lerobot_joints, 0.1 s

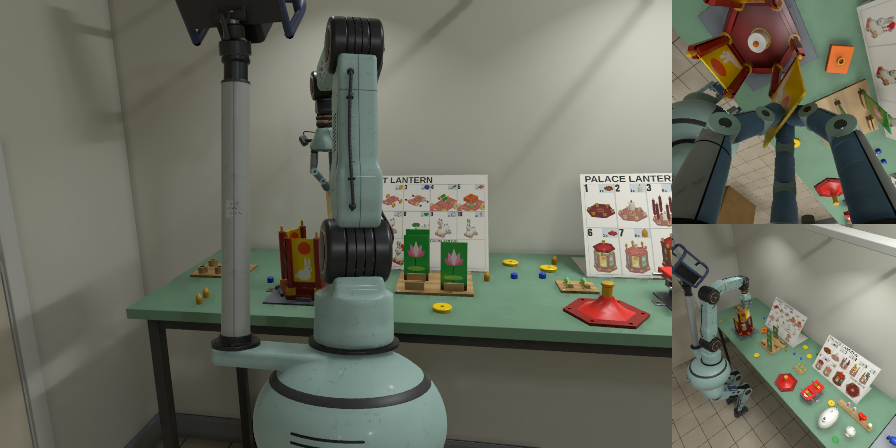R joints -23 -2 97 -4 76 82, 367 148 1084, -1 0 -100, 54 -84 -1, 0, tips 0 -9 147, 5 5 145, -6 4 146. Torso joints 178. Base. Camera -925 -195 1274, 95 24 -21, 24 -97 -4
{"j1.pos": -23.3, "j2.pos": -2.1, "j3.pos": 97.0, "j4.pos": -4.1, "j5.pos": 75.5, "j6.pos": 81.6, "grip.pos": 0, "thumb_x.pos": 0.0, "thumb_y.pos": -8.6, "thumb_z.pos": 146.5, "index_x.pos": 5.3, "index_y.pos": 4.8, "index_z.pos": 145.2, "middle_x.pos": -5.7, "middle_y.pos": 4.5, "middle_z.pos": 145.8, "t1.pos": 177.8, "forward.pos": 0.0, "left.pos": 0.0, "turn_left.pos": 0.0}

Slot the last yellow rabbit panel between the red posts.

{"j1.pos": -23.3, "j2.pos": -2.0, "j3.pos": 97.8, "j4.pos": -4.1, "j5.pos": 74.7, "j6.pos": 81.6, "grip.pos": 2, "thumb_x.pos": 0.0, "thumb_y.pos": 5.8, "thumb_z.pos": 138.5, "index_x.pos": -9.5, "index_y.pos": -5.1, "index_z.pos": 134.4, "middle_x.pos": 8.8, "middle_y.pos": -6.2, "middle_z.pos": 134.5, "t1.pos": 177.8, "forward.pos": 0.0, "left.pos": 0.1, "turn_left.pos": 0.0}
